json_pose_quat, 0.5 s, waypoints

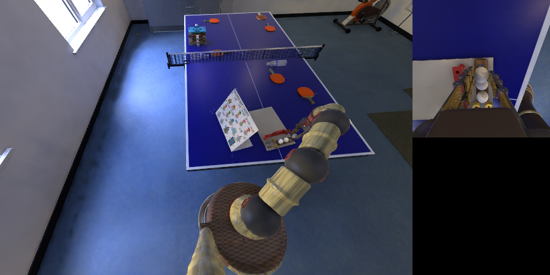R 565 -554 90, 0 0 -100, -98 -21 0, 36. Base. Head -3 60. Camera 46 179 1039, 49 -2 -87, -5 -100 0
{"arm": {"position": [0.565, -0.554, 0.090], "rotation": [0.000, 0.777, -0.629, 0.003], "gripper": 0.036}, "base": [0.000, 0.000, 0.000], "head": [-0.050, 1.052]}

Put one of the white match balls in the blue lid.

{"arm": {"position": [0.564, -0.547, 0.284], "rotation": [-0.003, 0.780, -0.626, 0.001], "gripper": 0.035}}
